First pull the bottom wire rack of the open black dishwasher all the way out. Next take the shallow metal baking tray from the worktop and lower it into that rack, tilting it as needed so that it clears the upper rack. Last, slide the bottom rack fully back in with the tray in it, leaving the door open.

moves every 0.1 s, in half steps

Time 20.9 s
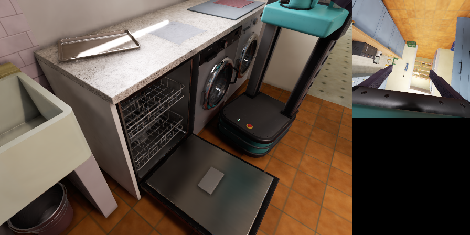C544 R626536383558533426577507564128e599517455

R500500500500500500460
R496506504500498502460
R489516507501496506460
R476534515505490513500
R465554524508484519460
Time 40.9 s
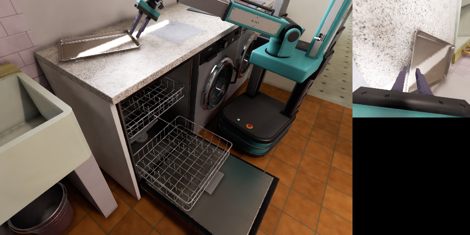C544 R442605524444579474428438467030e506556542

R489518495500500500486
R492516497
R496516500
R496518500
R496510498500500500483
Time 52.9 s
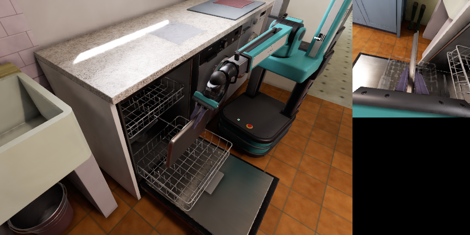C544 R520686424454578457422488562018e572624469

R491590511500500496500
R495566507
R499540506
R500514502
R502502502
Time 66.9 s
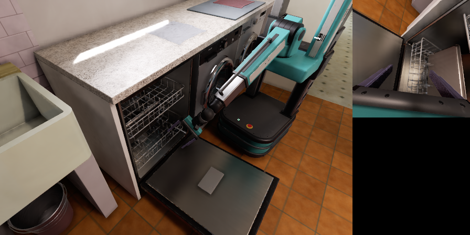C544 R501742453433574496435444552128e565677468

done
